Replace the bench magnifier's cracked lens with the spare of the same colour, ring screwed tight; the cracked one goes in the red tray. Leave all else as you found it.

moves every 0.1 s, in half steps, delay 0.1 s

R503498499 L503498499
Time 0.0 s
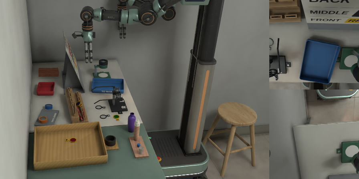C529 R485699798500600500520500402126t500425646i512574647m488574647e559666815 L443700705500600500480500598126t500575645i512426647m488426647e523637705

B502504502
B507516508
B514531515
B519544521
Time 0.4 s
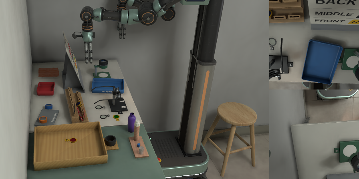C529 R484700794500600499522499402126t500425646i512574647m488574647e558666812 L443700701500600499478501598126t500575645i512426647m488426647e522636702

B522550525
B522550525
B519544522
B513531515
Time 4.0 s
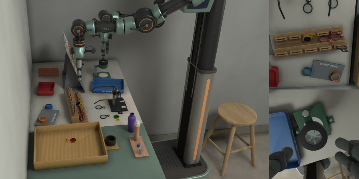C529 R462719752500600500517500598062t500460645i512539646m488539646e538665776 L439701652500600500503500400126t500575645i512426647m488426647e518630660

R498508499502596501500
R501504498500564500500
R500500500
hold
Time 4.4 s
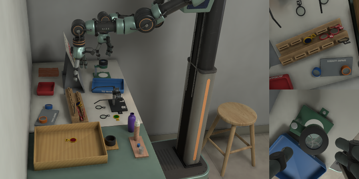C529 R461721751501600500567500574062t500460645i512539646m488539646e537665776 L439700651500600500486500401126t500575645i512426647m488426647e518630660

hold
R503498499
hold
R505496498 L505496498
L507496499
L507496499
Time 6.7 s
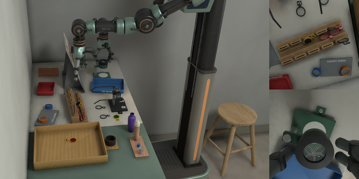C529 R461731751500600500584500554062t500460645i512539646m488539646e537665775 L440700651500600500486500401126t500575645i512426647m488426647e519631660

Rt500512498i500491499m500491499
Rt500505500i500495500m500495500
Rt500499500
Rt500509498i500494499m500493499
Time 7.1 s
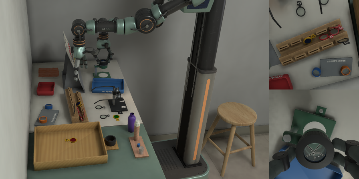C529 R461731751500600500584500554051t500465645i512533647m488533647e537665775 L440700651500600500486500401126t500575645i512426647m488426647e519631660

Rt500524493i500484496m500483496
Rt500536486i500475492m500474492
Rt500535486i500474492m500474492
Rt500535486i500473492m500472492
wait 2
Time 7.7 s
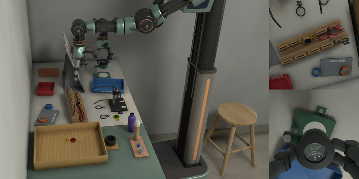C529 R461731751500600500584500554046t500468645i512532646m488532646e537665775 L440700651501600500486500401126t500575645i512426647m488426647e519631660

hold
R503498499501454503500
R503498499501408503500
R504496500500390500500
R504498500500390500500
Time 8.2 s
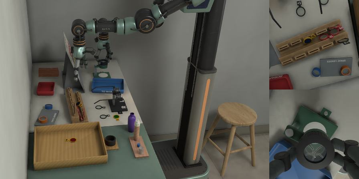C529 R461731751500600500563500578046t500468645i512532646m488532646e537665775 L440700651501600500486500401126t500575645i512426647m488426647e519631660

R504498502500386500500t500534487m500473492
R504496502500386500500
R504498502500386500500
R504498502500388500500i500474493m500474493
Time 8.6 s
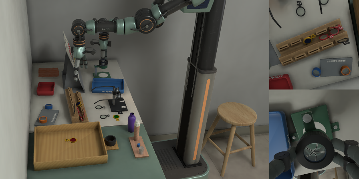C529 R461731751500600500487500599046t500468645i512531646m488532646e537665775 L440700651500600500486500401126t500575645i512426647m488426647e519631660

R504496502500384500500
R504498502500384500500
R502498501500388500500
R502498501500390500500t500533488
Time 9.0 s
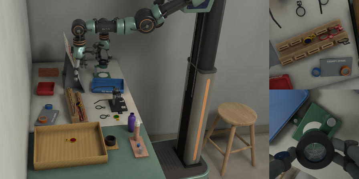C529 R461731751500600500418500557046t500468645i512532646m488532646e538665775 L440700651501600500486500401126t500575645i512426647m488426647e519631660

R502498501500388500500
R501498503500386500500
R501498503500386500500
R502498501500386500500
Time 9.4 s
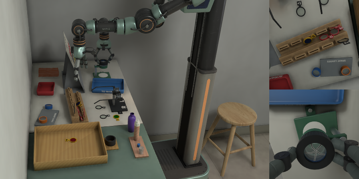C529 R462731752499600500402499480046t500468645i512532646m488532646e538665775 L440700651500600500486500401126t500575645i512426647m488426647e519631660

R502498501501384498500
R500498500501386498500
R500498500500388500500
R500498500500386500500
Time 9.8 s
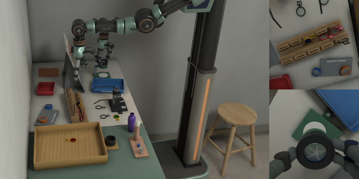C529 R461731752500600500457500410046t500468645i512532646m488532646e537665776 L440700651500600500486500401126t500575645i512426647m488426647e519631660

R500498500502386501500
R500498500502388501500t500532488i500475493m500474493
R501498498500388500500
R501498498500386500500
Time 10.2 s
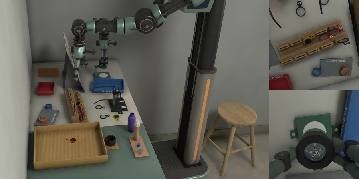C529 R461731752500600500537500407046t500468645i512532646m488532646e537665776 L440700651500600500486500401126t500575645i512426647m488426647e519631660

R503498499502388501500
R503498499502388501500
R503498499500384500500
R503498499500392500500t500525492i500481495m500480495
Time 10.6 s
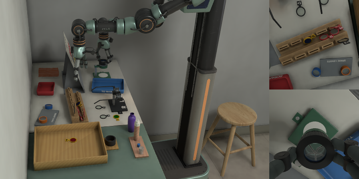C529 R461731752500600500589500453046t500468645i512532646m488532646e537665775 L440700651501600500486500401126t500575645i512426647m488426647e519631660

R503498499502434501500t500509498i500493499m500493499
Rt500499500i500501500m500501500
R502498501499500502500t500498500i500502500m500502500
R502498501499508502500t500498500i500503500m500503500
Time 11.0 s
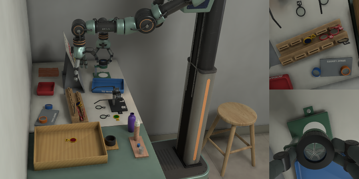C529 R461731752500600500600500503049t500467645i512533646m488533646e537665775 L440700651500600500486500401126t500575645i512426647m488426647e519631660

R502498501500522500500t500498500i500503500
R503498499500542500500m500502500
R502498501500570500500m500501500
R502498501500594500500t500499500
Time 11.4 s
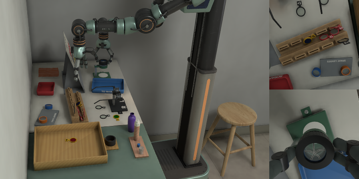C529 R461731752500600500599500487054t500464645i512536646m488536646e537665775 L440700651501600500486500401126t500575645i512426647m488426647e519631660

R504498502500604500500t500498500
R504498500500606500500
R504498502500606500500
R502498501500606500500
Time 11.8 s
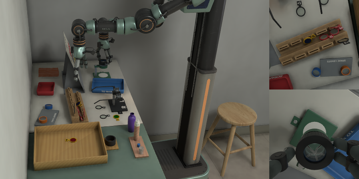C529 R461731752500600500566500425056t500463645i512536646m488536646e537665776 L440700651500600500486500401126t500575645i512426647m488426647e519631660

R503498499500608500500
R503498499500608500500
R503498499500608500500
R504498500500606500500
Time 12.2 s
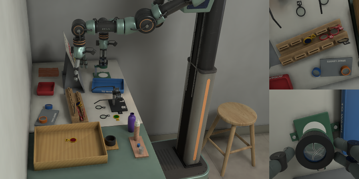C529 R461731752500600500494500400057t500462645i512536646m488536646e537665776 L440700651501600500486500401126t500575645i512426647m488426647e519631660

R504498500500606500500
R503498499500606500500
R503498499500606500500
R503498499502608501500
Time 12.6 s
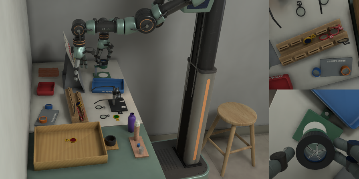C529 R461731752500600500426500432057t500462645i512536646m488536646e537665776 L440700651500600500486500401126t500575645i512426647m488426647e519631660

R503498499502608501500
R501496498499606502500
R501496498499608502500
R503498499500608500500
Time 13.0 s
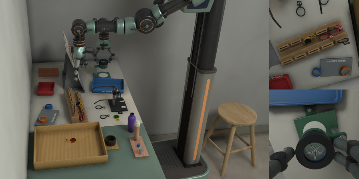C529 R461731752500600500400500504057t500462645i512536646m488536646e538665775 L440700651501600500486500401126t500575645i512426647m488426647e519631660

R503498499500608500500
R503498499500602500500t500504500i500496500m500496500
R503498499500568500500i500495500m500495500
R503498499500530500500t500505500
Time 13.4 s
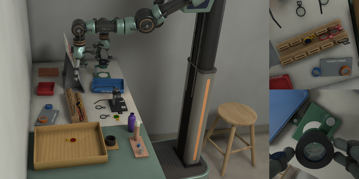C529 R461730751500600500431500572056t500463645i512536646m488535646e537665775 L440700651500600500486500401126t500575645i512426647m488426647e519631660

R503498499499510502500t500504500i500500501m500495500
Rt500506500i500496500
R502498501t500519496i500484497m500485497
Rt500531489i500474493m500475493
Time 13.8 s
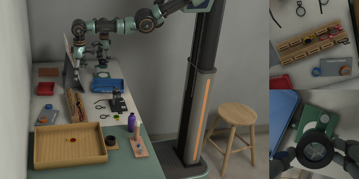C529 R461730751500600500442500581049t500467645i512533647m488533647e538665775 L440700651500600500486500401126t500575645i512426647m488426647e519631660

Rt500533486i500472491m500473491
Rt500533487m500473492
Rt500531488i500474492m500474492
R499498502t500530489i500475493m500475493
Rt500529490i500476493m500476493
Rt500528490
Ri500477494m500477494
hold
R501498503500476500500
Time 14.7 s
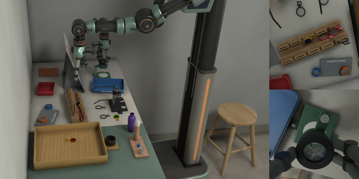C529 R461731751500600500442500581046t500468645i512531646m488531646e538665775 L440700651500600500486500401126t500575645i512426647m488426647e519631660

R501498503500432500500
R501498503500398500500
R501498503500388500500
R501498503500386500500
